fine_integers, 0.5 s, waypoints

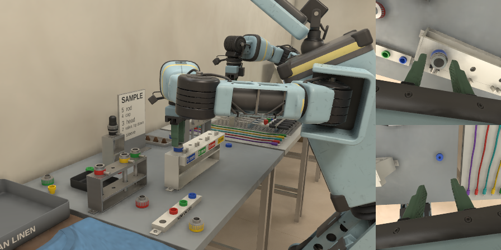R 423 -310 244, 0 0 -100, 0 -100 0, 44. L 496 154 155, 0 0 -100, -1 -100 0, 42. Base. Camera 107 1190 501, 31 -91 -26, -94 -33 2
42285,-30984,24370,-31397,7,49,4424,49594,15365,15501,-31379,119,18,4223,0,0,0

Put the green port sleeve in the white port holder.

42287,-30979,24371,-31417,8,30,4424,57118,19512,18149,-31380,124,38,4223,0,0,0
